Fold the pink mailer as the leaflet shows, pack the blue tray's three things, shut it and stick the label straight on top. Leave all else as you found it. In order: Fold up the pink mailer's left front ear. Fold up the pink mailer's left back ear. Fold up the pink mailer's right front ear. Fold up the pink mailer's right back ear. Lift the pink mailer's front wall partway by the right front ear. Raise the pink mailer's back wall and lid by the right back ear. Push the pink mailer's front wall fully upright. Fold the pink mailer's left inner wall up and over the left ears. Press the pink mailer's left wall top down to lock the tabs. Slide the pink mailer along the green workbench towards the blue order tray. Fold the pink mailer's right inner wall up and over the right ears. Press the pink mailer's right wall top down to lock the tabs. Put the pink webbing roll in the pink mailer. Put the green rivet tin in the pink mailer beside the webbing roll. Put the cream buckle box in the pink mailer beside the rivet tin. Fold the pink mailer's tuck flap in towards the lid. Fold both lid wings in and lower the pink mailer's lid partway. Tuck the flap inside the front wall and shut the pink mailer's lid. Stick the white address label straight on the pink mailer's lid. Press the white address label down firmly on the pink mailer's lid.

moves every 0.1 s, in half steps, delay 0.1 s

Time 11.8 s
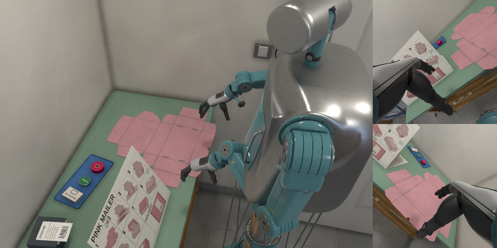C543 R536759541500600500401500516096t515488623i521606624m504606625e631694538 L518767460500600500599500484096t515512623i521394624m504394625e569719388

hold
R481494479500484500500t500506501i500494501m500494500 L484492476501490496500t500494501i500506501m500506500
R449484446500462500500t500511501i500489501m500488500 L460480440503476489500t500489501i500511501m500512500
R430476425500448500500t500508502i500495501m500496500 L444472419502468483500t500488501i500512501m500512500
R424474420500442500500t500521502i500487502m500492500 L438472411502466483500t500488500i500512500m500512500e467500466
R426476419500440500500t500502500i500498500m500497500 L438470411502464483500t500488500i500511500m500512500e447496458
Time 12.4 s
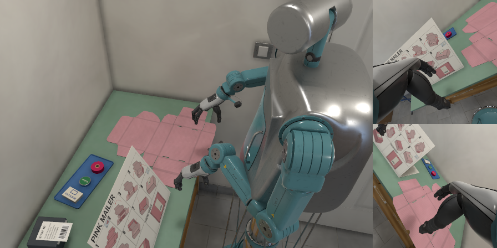C543 R524755527500600500402500482081t515501626i521595626m504598625e616695549 L508762445510599503599490505075t515499625i521409626m504407625e566719382

R427476420499442499500t500510500i500493500m500495500 L441470411501464484500t500488500i500511500m500512500e438492455
R427474420499442499500t501523498i499485500m500491500 L441470411502466483500t500488500i500511500m500512500e444490460
R427474420497442500500t500498500i500501500m500499500 L440470412502466483500t500489500i500506500m500503500e451488467
R426474419497442500500t500487499i500508499m500503500 L440468412502464483500t500501500i500501500m500501500
R426474419499442501500 L441470411501466482500t500499500i500501500m500502500
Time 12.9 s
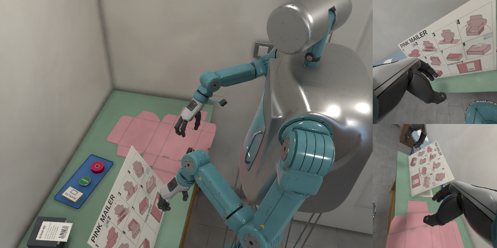C543 R505749505501600500425501434068t515508626i521590627m504592625e586698552 L493754421523597512590474536047t515483625i521422626m504420625e553716372

R445480439499456501500 L457478435501474487500t501488498i500511498m500507499
R474490472500478500500 L479490469t500498500i500502500m500502500
Lt500491498i500506499m500504499
R504498501499500501500 Lt499506501i500495501m500499501
Lm500499500
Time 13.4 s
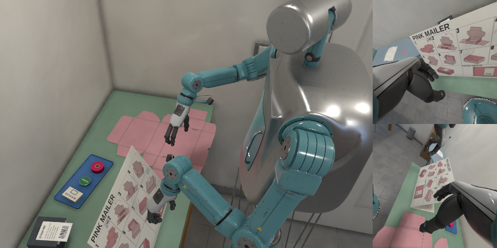C543 R498746497500600500440500420080t515499625i521594626m504594625e574699548 L488751413527595515583469546036t515477624i521428625m504425625e550715371

R499500499
Lm500499500
hold
R499502501
hold
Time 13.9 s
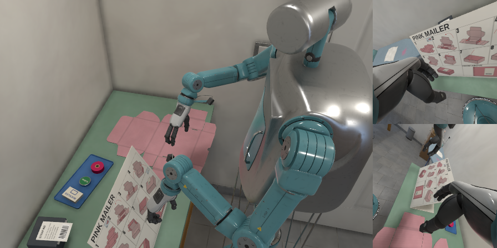C543 R497746497500600500440500420080t515499625i521594626m504594625e574700548 L487751413527595515583469546045t515483625i521423626m504423625e550715371

hold
hold
R499500499e500506492
R491502497501498501500e497514480
R479504493503494503500e488524466
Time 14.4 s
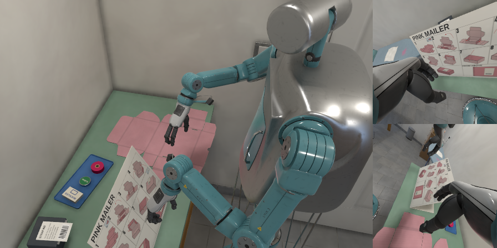C543 R496746497499600500440500420080t515499625i521594626m504594625e574701546 L487751413527595515584469546045t515483625i521423626m504423625e550715371

R470508488504488504500e477532448 L500500500
R466512481504484504500e473538430
R471516475504482501500e471538417
R479518469501482499500e472532413
R489518465498482496500e477524420
